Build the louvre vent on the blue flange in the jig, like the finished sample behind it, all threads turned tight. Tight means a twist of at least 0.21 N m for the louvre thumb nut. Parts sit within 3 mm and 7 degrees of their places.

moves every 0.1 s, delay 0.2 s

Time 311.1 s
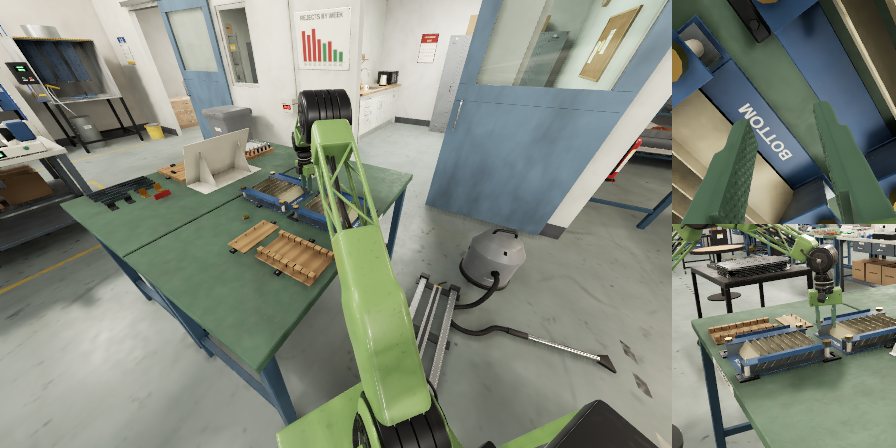C537 R462638508500600501566500425041e492529406

R460500476500463501500
R460499477500463501500
R460500477499463500500
R460501477499463500500
R460501476500463500500
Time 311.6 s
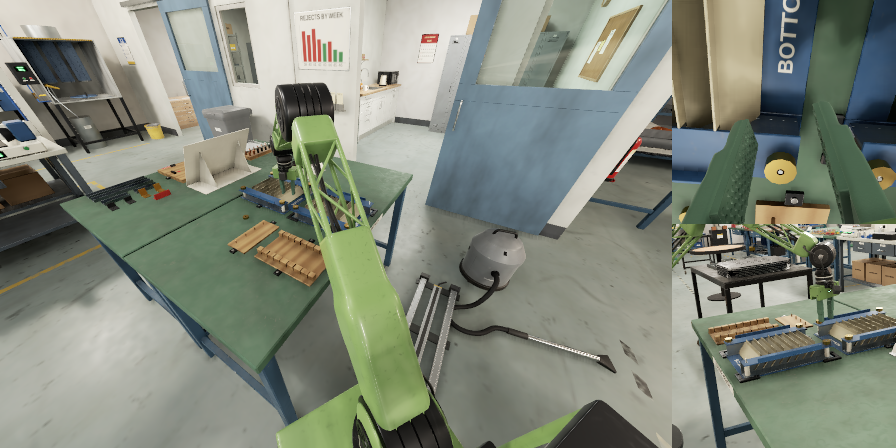C537 R438638494500600500600500493041e477525397

R460501476500463500500
R460500476500463500500
R461501477499463500500
R461500477499463500500
R461501478500464501500
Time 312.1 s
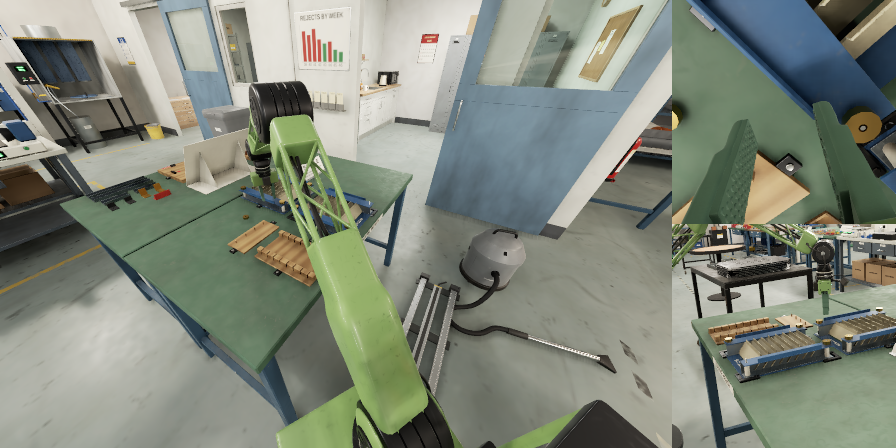C537 R416639481500600500581500558041e465524390

R464500479500466501500
R470500482500472500500
R478501487500480500500
R487500493500488500500
hold
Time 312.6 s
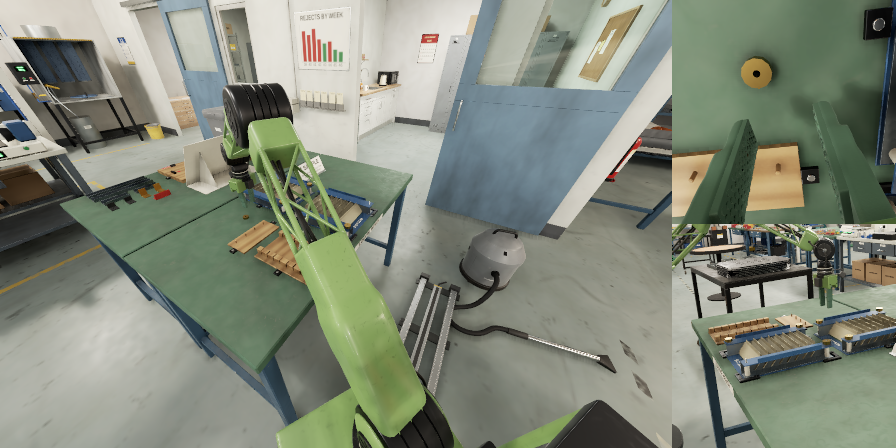C537 R397639470500600500534500594041e455525384

hold
R501500500
hold
R499505500500500500497
R497514500
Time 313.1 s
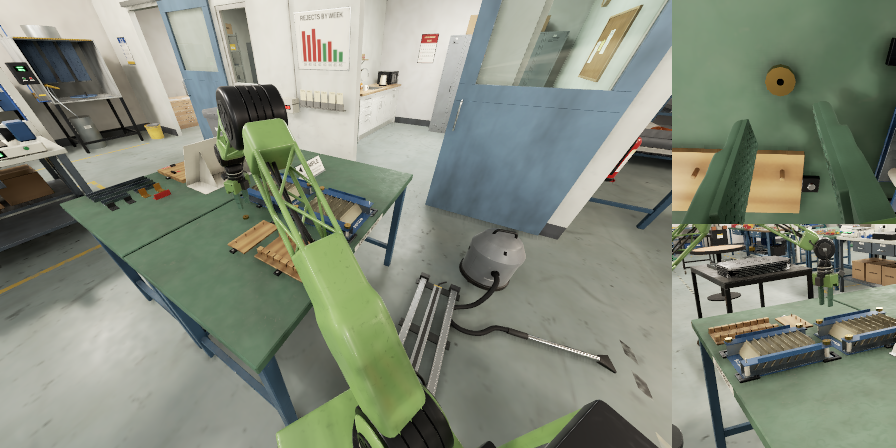C537 R395639469500600500527500596041e455525384

R495524501
R495530502500499500500
R496530501
R498525501
R499517500
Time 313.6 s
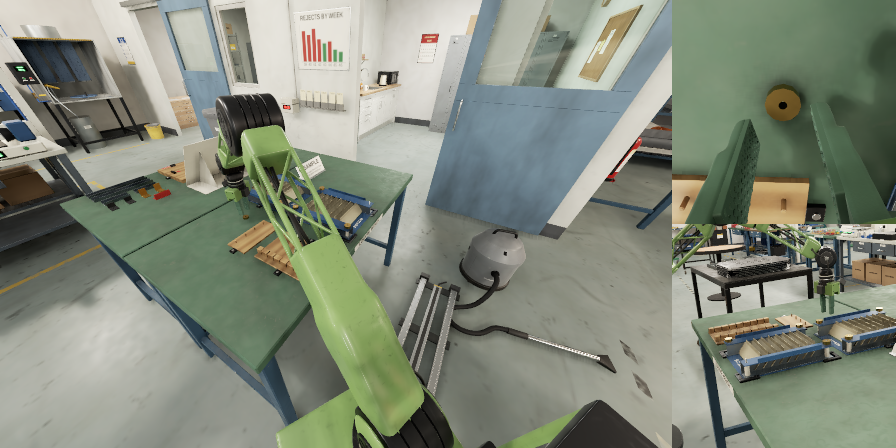C537 R393650470500600500526500597038e452530387

R500511500
R500508500
hold
R500501500
R500500500500500500462
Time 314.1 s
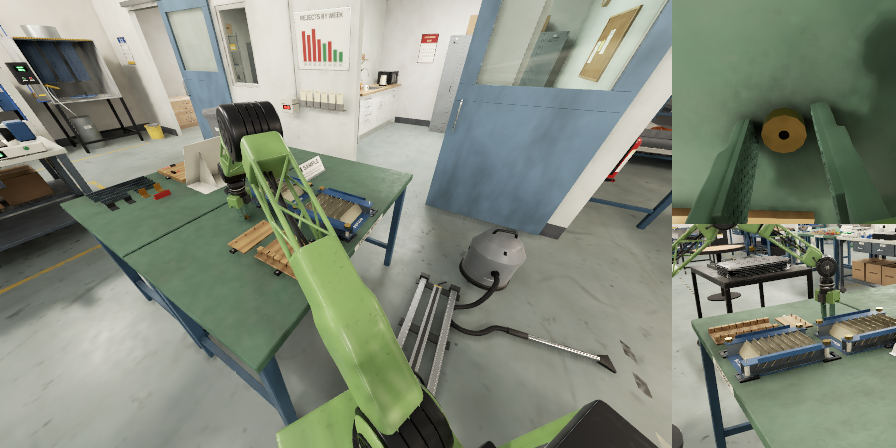C537 R393657470500600500526500597038e450534389

hold
hold
hold
hold
hold
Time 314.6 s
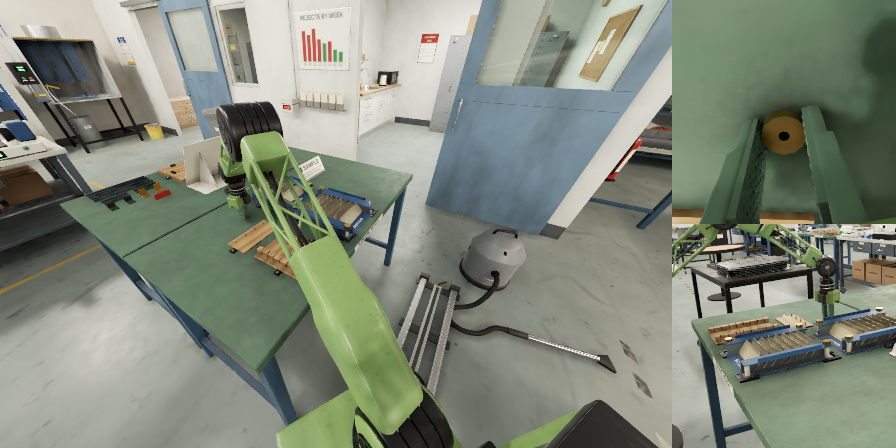C537 R393657470500600500526500597026e450534389

hold
hold
R500485500
R500470500
R500460499
R500461500
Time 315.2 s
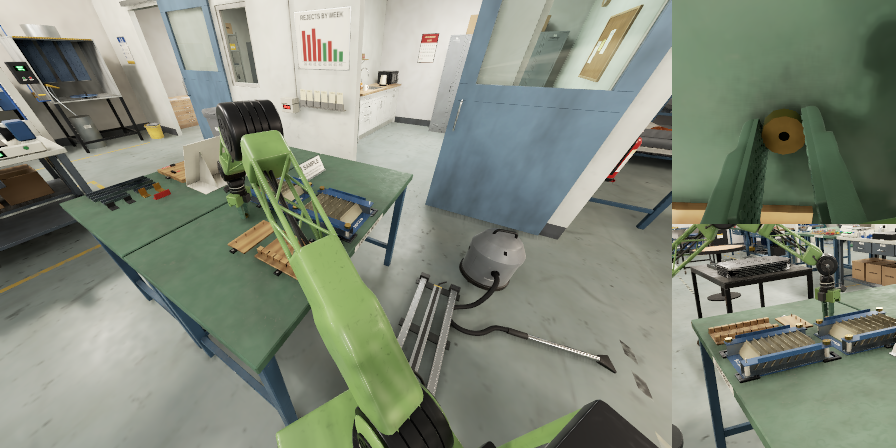C537 R393651470500600500526500597025e451531388

R500469500
R500480501
R500491500
hold
R500500500
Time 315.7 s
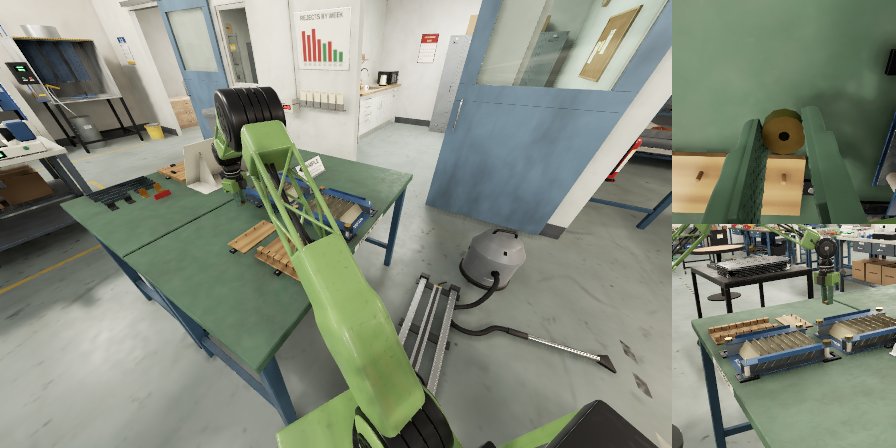C537 R393637470500600500526500597025e453526384

hold
hold
hold
B500501497
B498503489
B495507476
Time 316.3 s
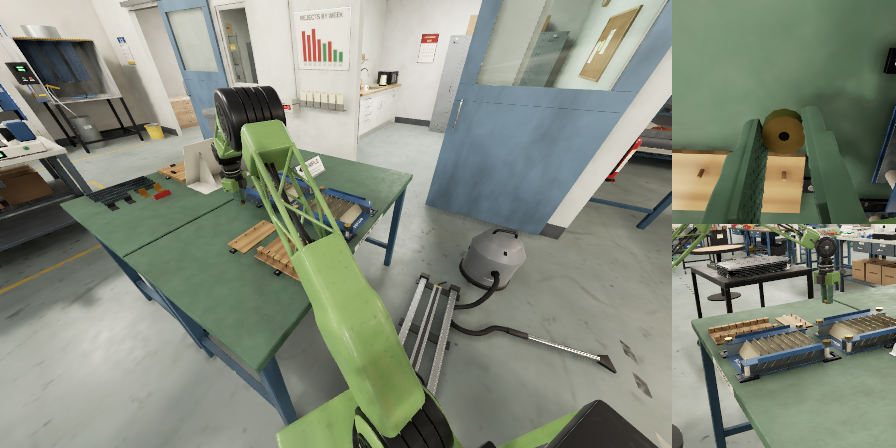C537 R393637470500600500526500597025e454526384

B493511463
B491514452
B489516443
B486518435
B484519428
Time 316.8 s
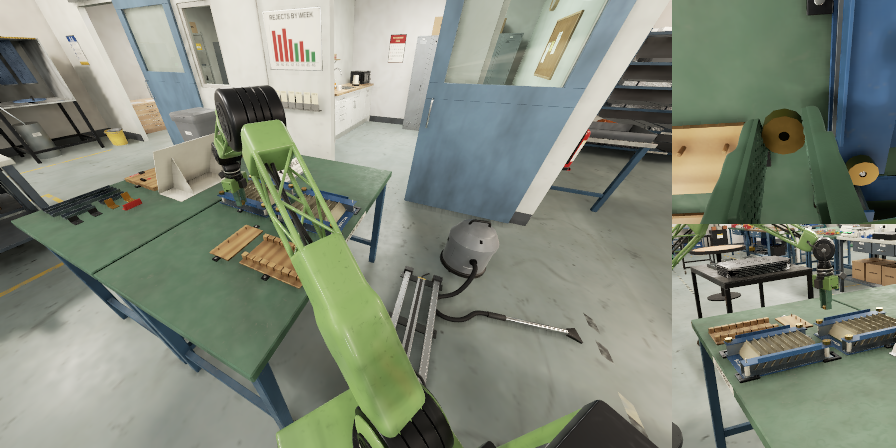C537 R393637470500600500526500597025e451526383

B482519424
B480518423
B480517424
B480515427
B480513432
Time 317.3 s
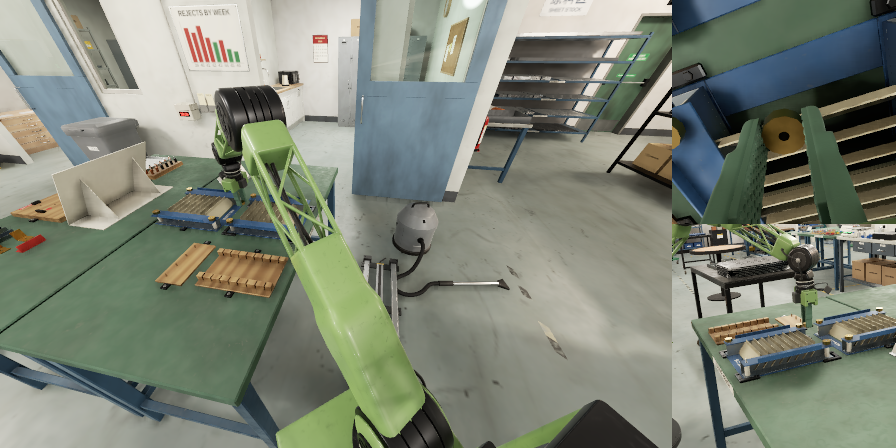C537 R393637470500600500526500597025e454526384

B481511438
B484508447
B488506458
B491504469
B494501482
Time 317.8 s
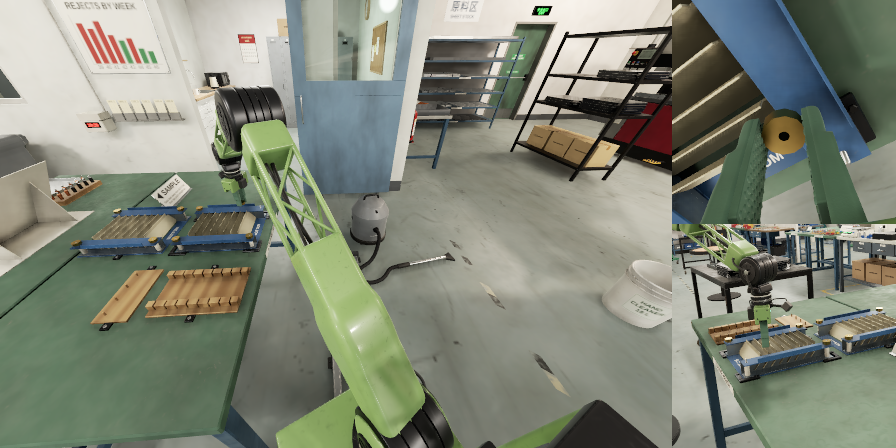C537 R393637470500600500526500597025e451526383

hold
hold
hold
hold
hold
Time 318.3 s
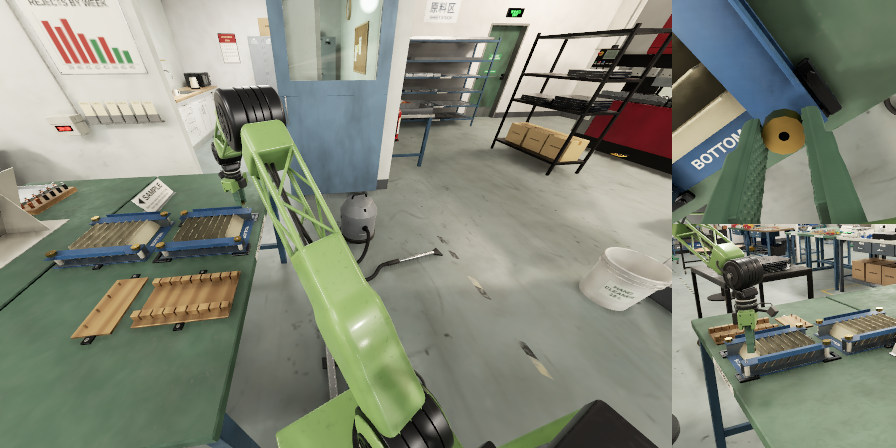C537 R393637470500600500526500597025e453526384

R501500500500492500500
R502500499500483500500
R503500499500473500500
R503500499500466500500
R503501499500463500500
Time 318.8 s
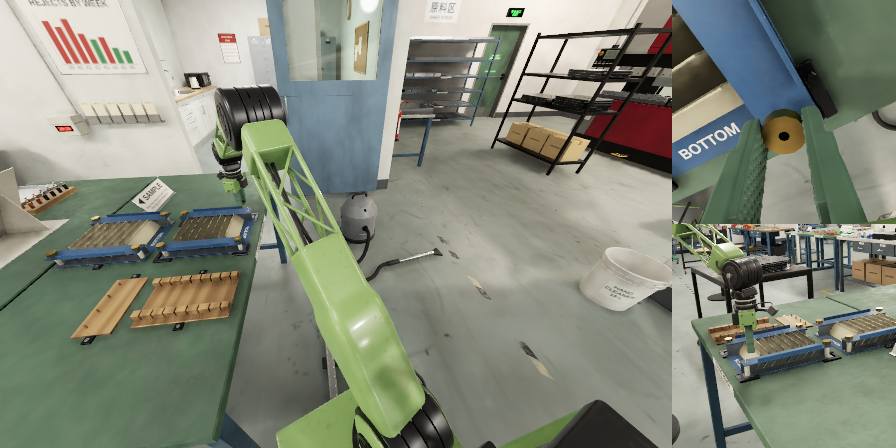C537 R394637469500600500503500600025e454525384

R504501498500462500500
R504500498500462500500
R504500498500462500500
R504501498500462500500
R504501498500461500500
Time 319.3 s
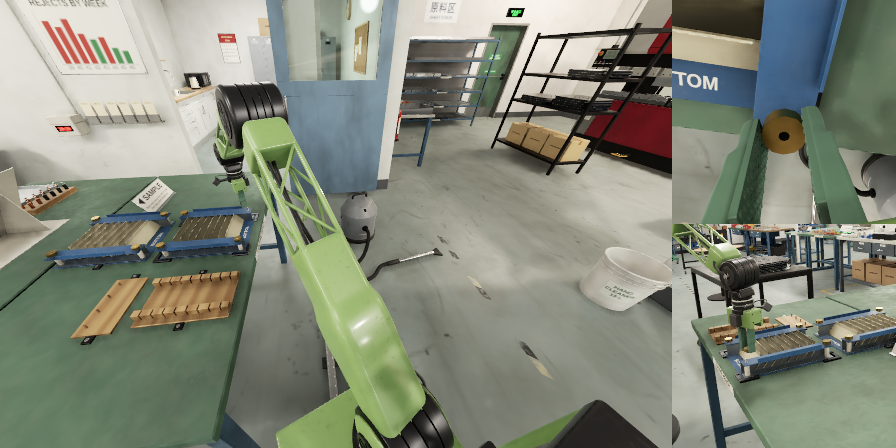C537 R395637469500600500443500582025e455524383

R503500499500461500500
R503500499500462500500
R504500498500462500500
R504500498500462500500
R503500498499463500500
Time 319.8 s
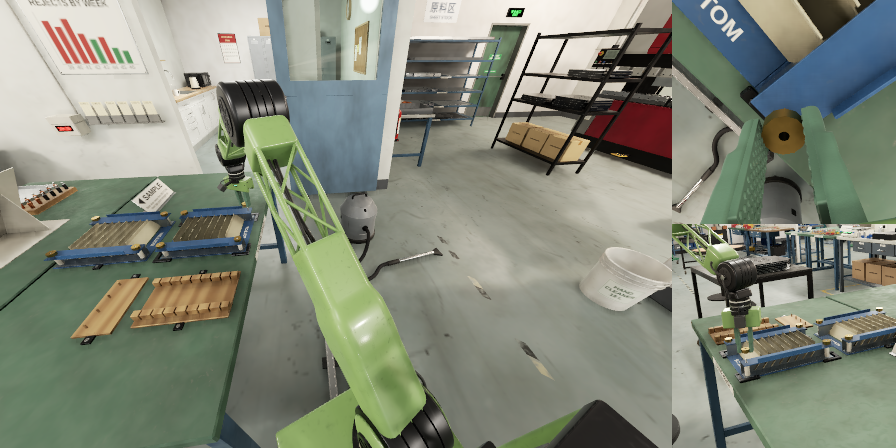C537 R397638468500600500403500524025e456523383

R503502498499466500500
R503503499500475500500
R502504499500484500500
R500503500500492500500
hold
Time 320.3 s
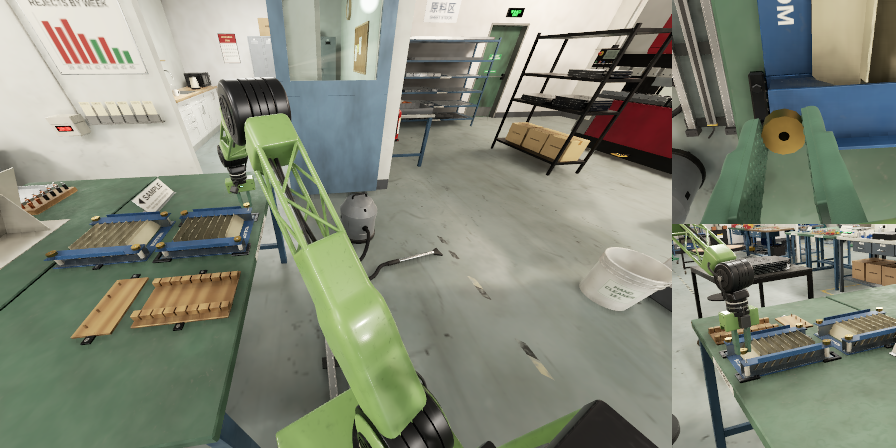C537 R399639467500600500406500467025e457522383

R500500500
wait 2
R499500502
R498501504
R498502506
R498502506
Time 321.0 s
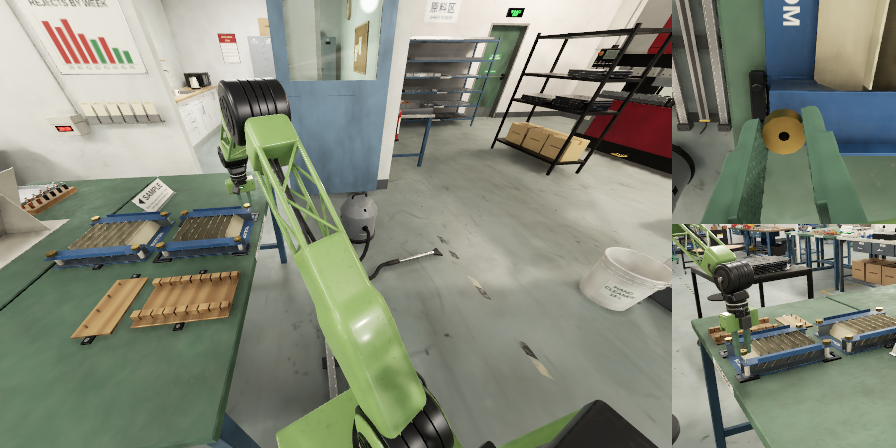C537 R399640467500600500407500462025e457523383

R499502505
R499503503500499500500
R499504501
R500506500
R500506500
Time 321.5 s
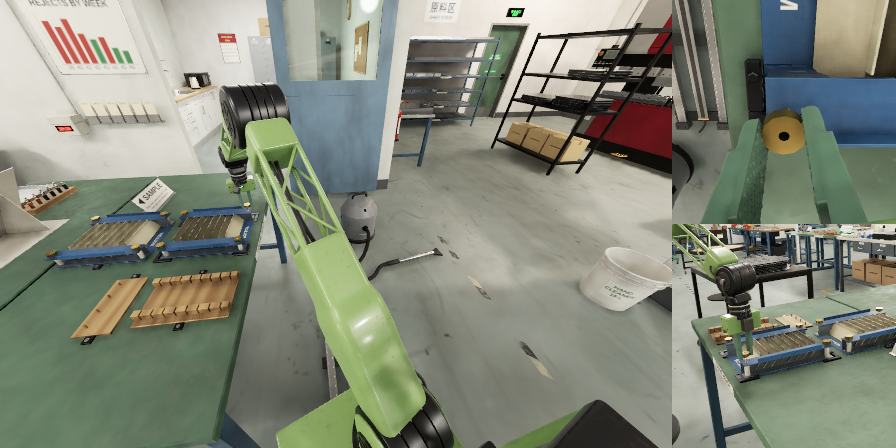C537 R398641470500600500408500462025e456525385

R500506500
R500505500
R500504500
hold
R500501500
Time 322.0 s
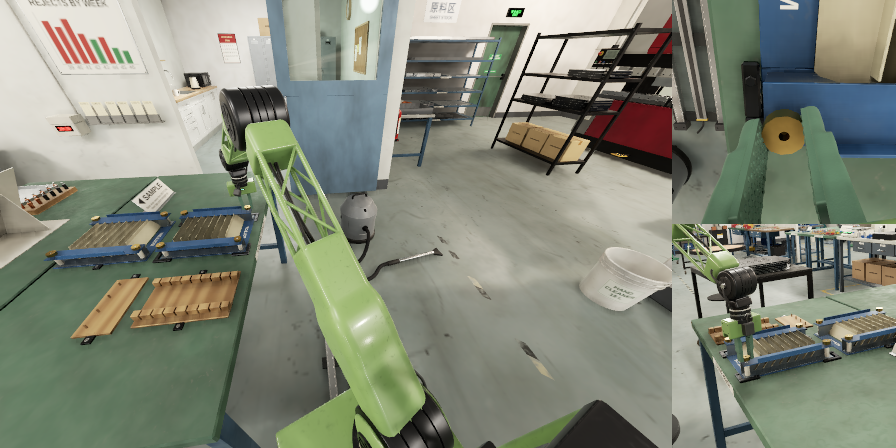C537 R398644470500600500408500462025e455526386

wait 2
R500501500500517500500
R500500500500534500500
R500500500500540500500
R500500500500540500500
R500500500500540500500
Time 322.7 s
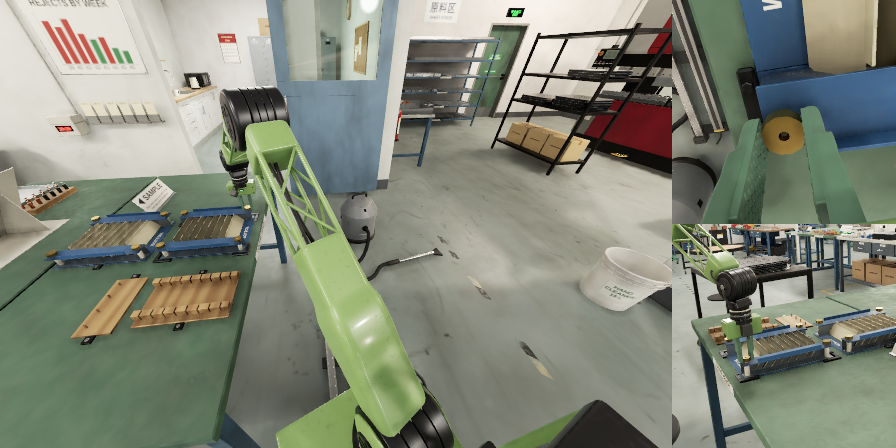C537 R398644470500600500400500493025e455526386

R500500500500540500500
R500500500500540500500
R501500500500541500500
R501500500500542500500
R501500500500542499500
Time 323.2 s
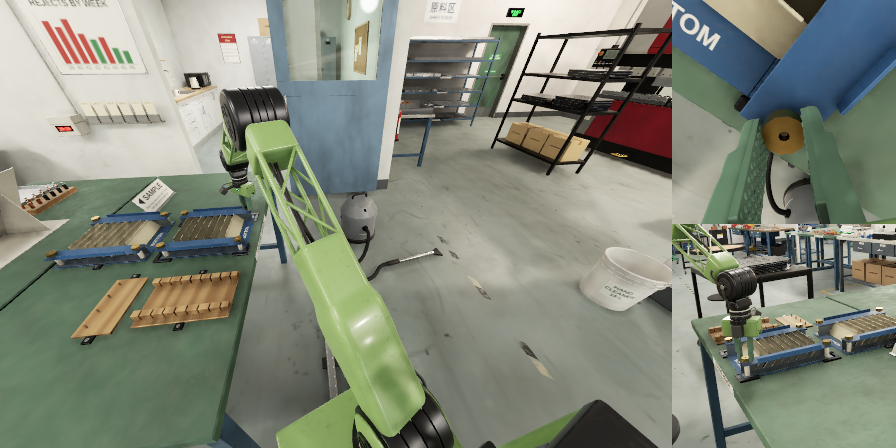C537 R398644470500600500422500563025e455526386

R500500500500542499500
R500500500500542500500
R501500500500542500500
R501500500500542500500
R501500500500542500500
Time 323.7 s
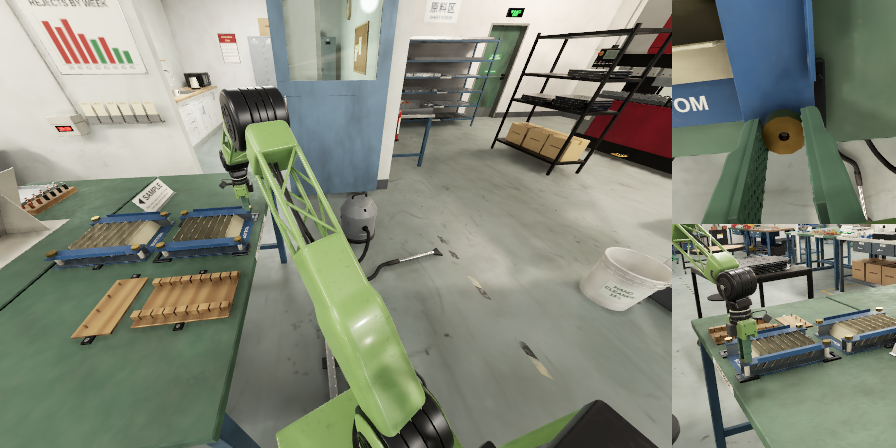C537 R398644470500600500489500599025e455526386

R501500500500541499500
R501500500500541500500
R501500500500542500500
R501500500500542500500
R501500500500542500500
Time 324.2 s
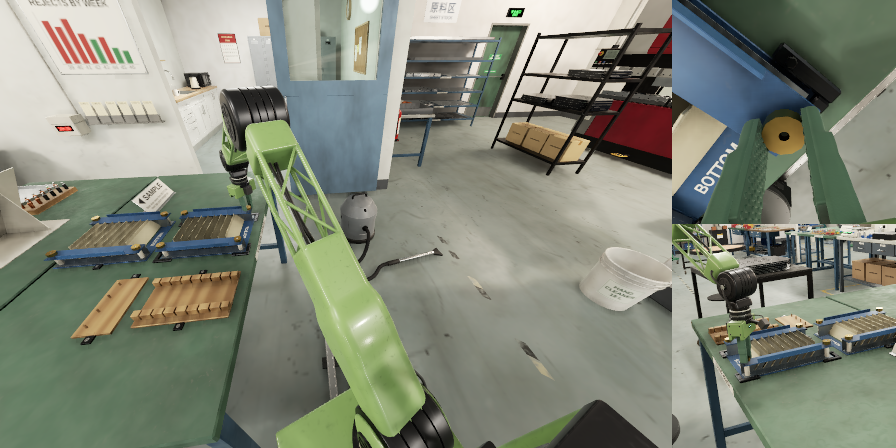C537 R398644470500600500556500583025e455526386

R501500500500542500500
R501500500500542500500
R500500499499542500500
R500500499500542500500
R501500500500542500500
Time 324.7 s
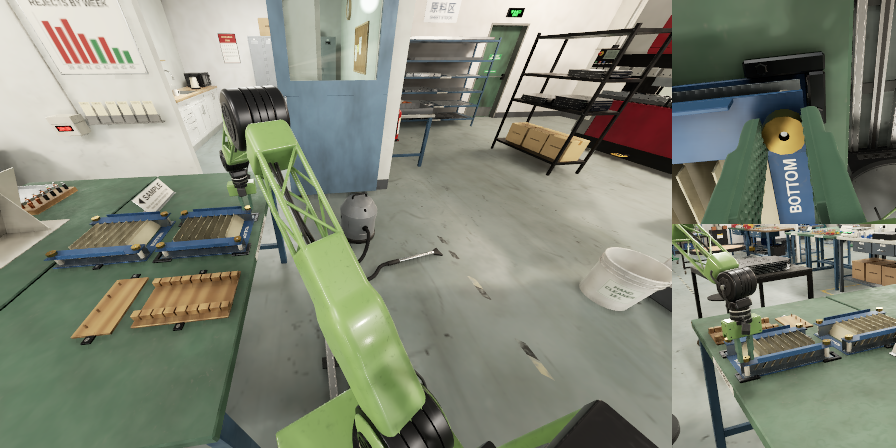C537 R398645470500600500599500511025e455526386

R501500500499542500500
R500500500500542500500
R500500500500542500500
R500500500500542500500
R500500500500542500500
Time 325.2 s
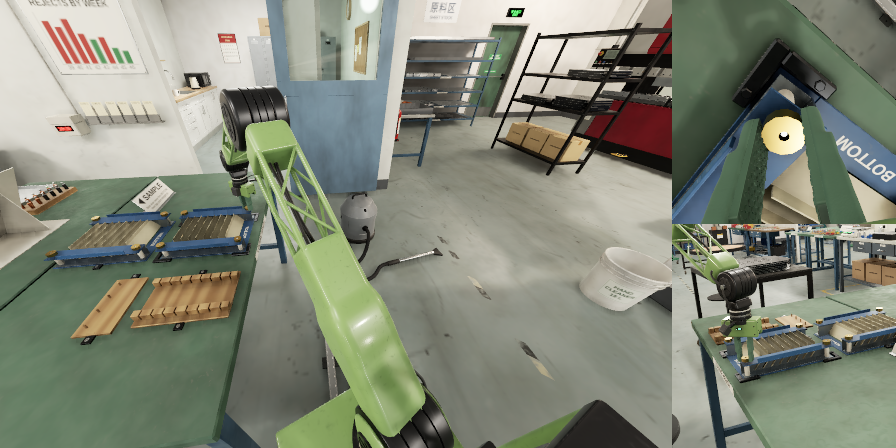C537 R398645470500600500583500444025e455526386

R500500500500542500500
R500500500500541500500
R500500500500540500500
R500500500500540500500
R500500500500540500500
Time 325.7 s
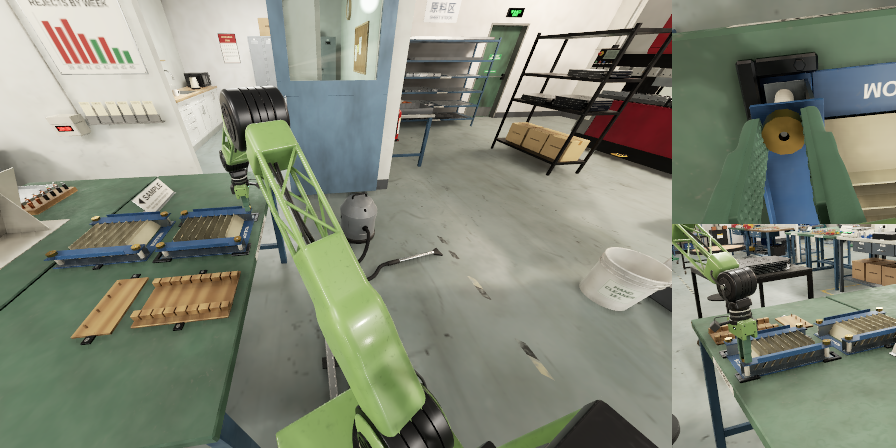C537 R398645470500600500519500402025e455526386

R500500500500540500500
R500500500500540500500
R500501500500538500511
R500500500500524500500
R500500500
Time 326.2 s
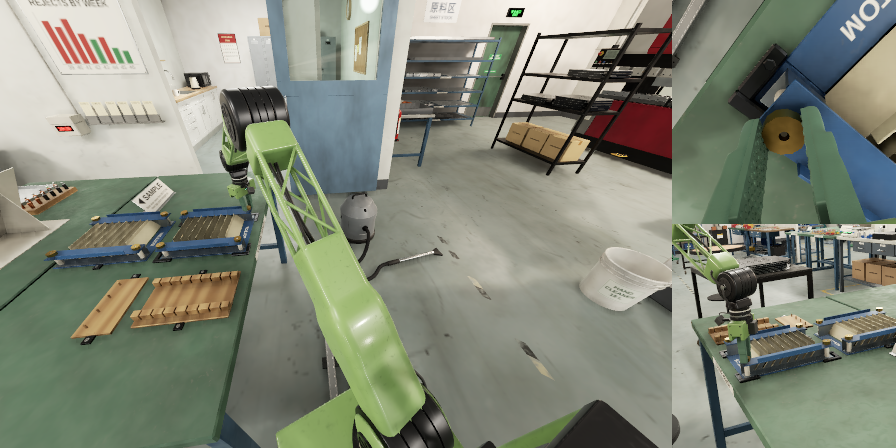C537 R398645470500600500441500419025e455527386

hold
R500500500500497500500
R500500500500483500500
R500499500500468500500
R500499500500461500500
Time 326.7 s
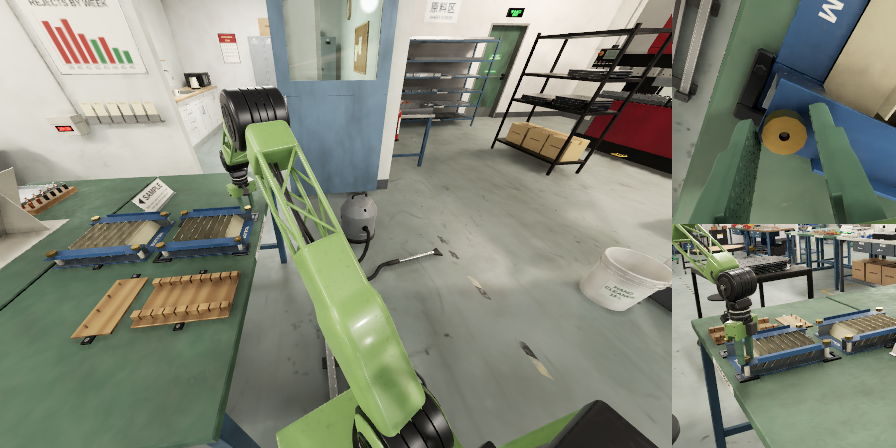C537 R398645470500600500431500427036e455527386

R500499500500460500500
R500500500500460500500
R500500500500459500500
R500500500500459500500
R500500500500460500500
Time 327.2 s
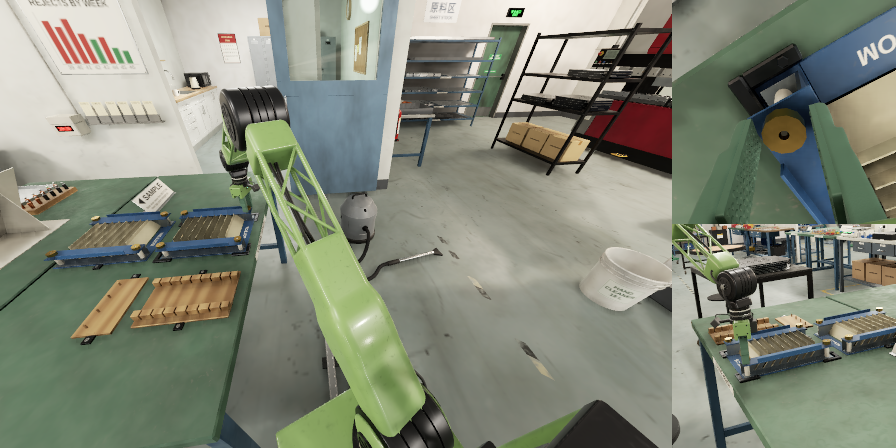C537 R398644470500600500500500400036e455526386

R500500500500460500500
R500500500500460500500
R500500500500460500500
R500500500499460500500
R500500500499460500500
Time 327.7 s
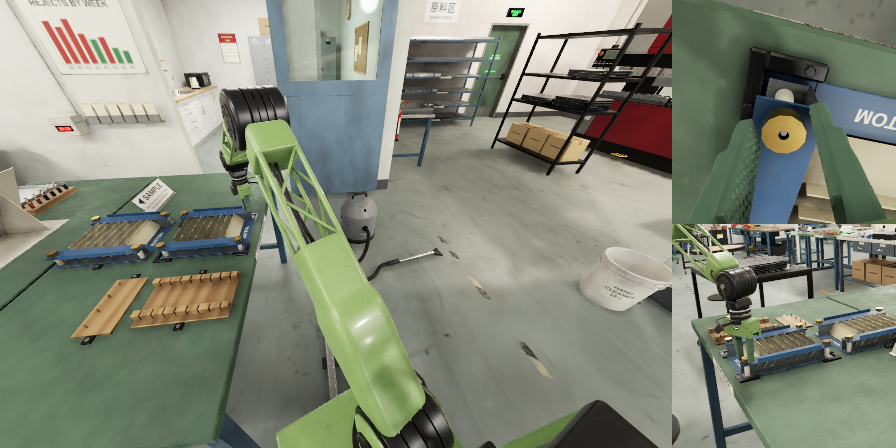C537 R398644470500600500563500423036e455526386

R500501500500460500500
R500500500500459500500
R500500500500459500500
R500500500500460500500
R500500500500460500500
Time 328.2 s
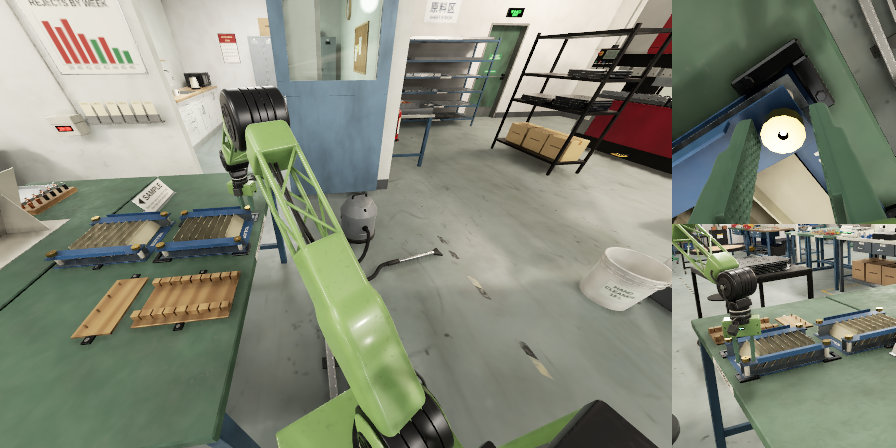C537 R398644470500600500600500495036e455527386

R500500500500460500500
R500500500500460500500
R500499500500460500500
R500500500500460500500
R500501500500460500500
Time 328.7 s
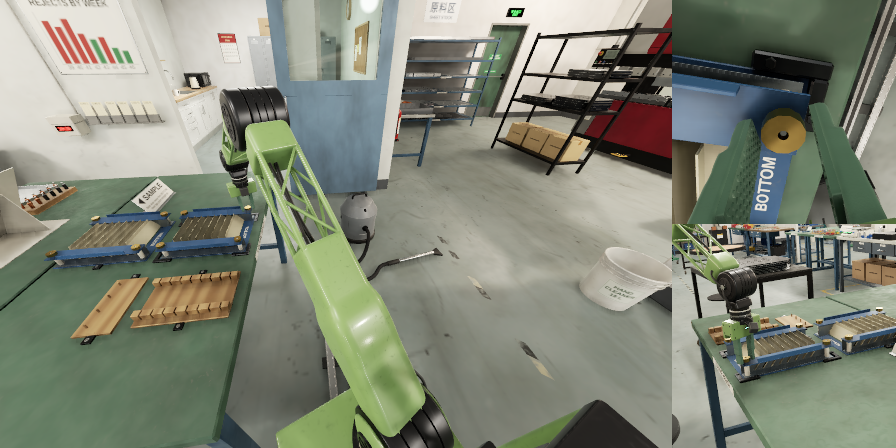C537 R398644470500600500576500564036e455526386

R500500500500459500500
R500500500500459500500
R500500500500460500500
R500500500500460500500
R500500500500460500500
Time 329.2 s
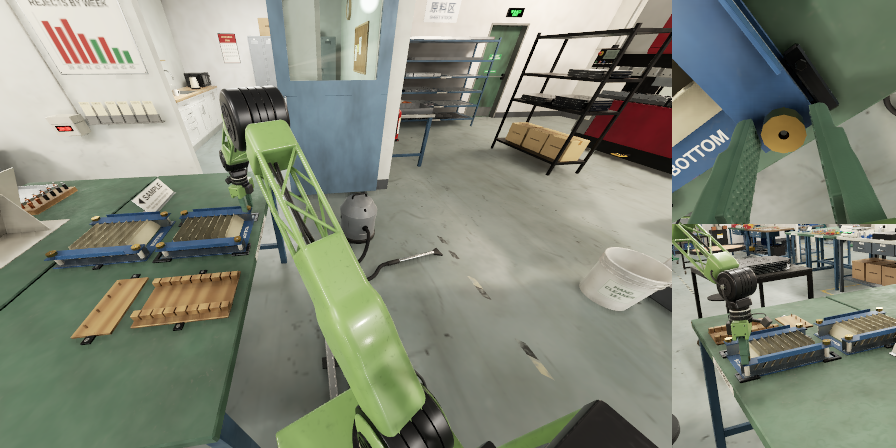C537 R398644470500600500511500599036e455526386

R500500500500460500500
R500500500500460500500
R500500500500460500500
R500500500500460500500
R500500500500459500500
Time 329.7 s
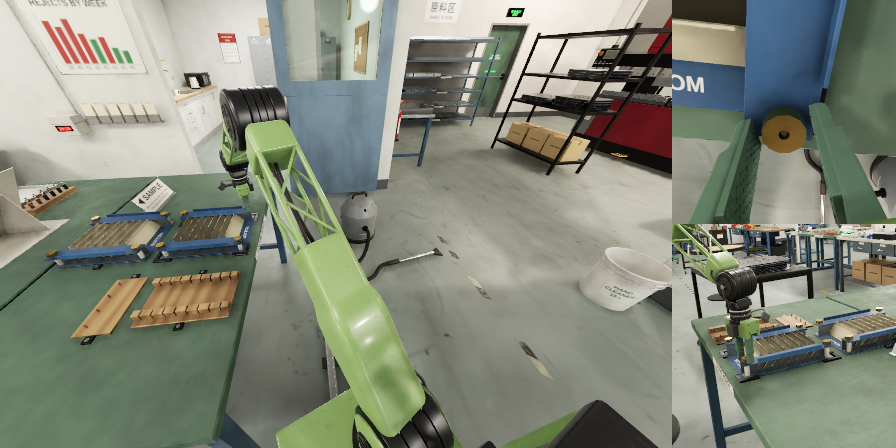C537 R398644470500600500446500584036e455526386

R500500500500459500500
R500500500500460500500
R500500500500460500500
R500500500500460500464
R500500500500470500500
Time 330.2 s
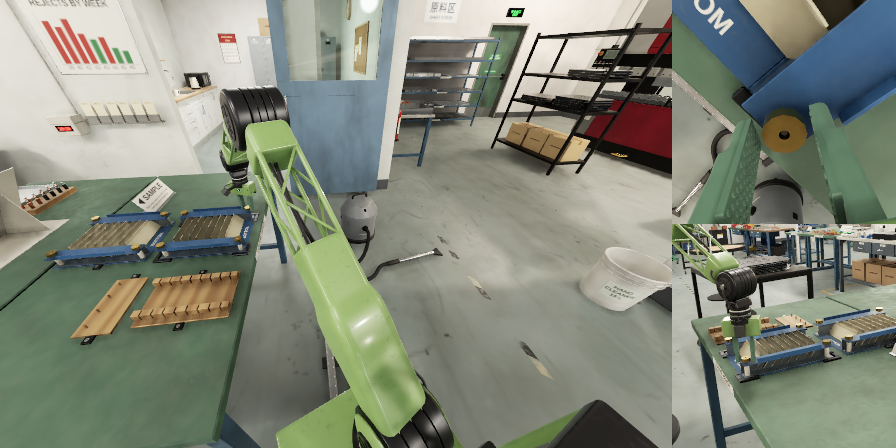C537 R398644470500600500403500524036e455526386

R500500500500486500500
hold
hold
hold
hold
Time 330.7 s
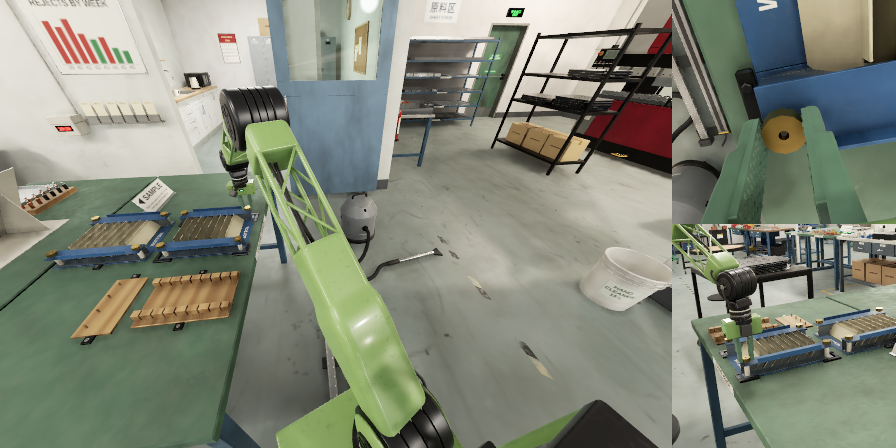C537 R398644470500600500402500482025e455526386

hold
R500500500500517500500
R500500500500534500500
R500500500500540500500
R501500500500540500500
R501500500500541500500
